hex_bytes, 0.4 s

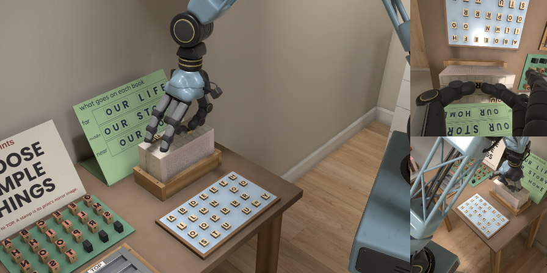R -61 664 1023, -8 99 -8, -70 -12 -70, 10, tips 0 -18 158, 30 105 171, 0 15 160, -30 106 170. Camera 1608, -1 56 83, 100 2 0

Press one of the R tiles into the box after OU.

54491C8237C5803818FFF800800800800800800800800800800800800
